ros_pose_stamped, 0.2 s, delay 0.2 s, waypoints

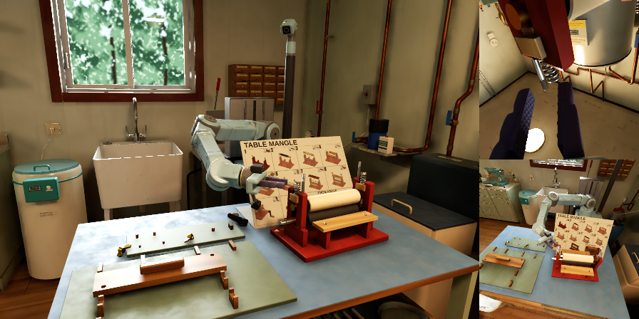R 689 -237 186, 65 76 0, -76 65 0, 25. Base. Camera 1431 -644 454, -91 34 -23, 34 94 1
pose: {position: {x: 0.6893, y: -0.2372, z: 0.1862}, orientation: {x: -0.296, y: 0.643, z: 0.297, w: 0.641}}
gripper: {position: 0.0248}
base: {forward: 0.0000, left: 0.0000, turn_left: 0.000}

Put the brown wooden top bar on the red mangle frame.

pose: {position: {x: 0.6894, y: -0.2370, z: 0.1860}, orientation: {x: -0.297, y: 0.644, z: 0.294, w: 0.641}}
base: {forward: 0.0000, left: -0.0277, turn_left: 0.000}
